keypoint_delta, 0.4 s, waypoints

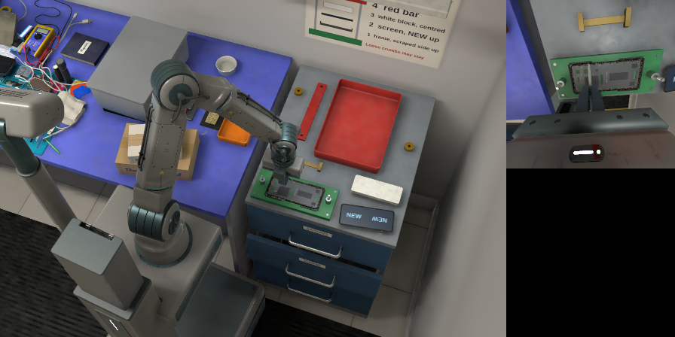R 24 1612 912, -1 100 0, 94 1 -34, 4. Base. Camera 1689, -3 86 51, 100 4 0

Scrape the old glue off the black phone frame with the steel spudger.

R519501494505500499497500502 B500500500
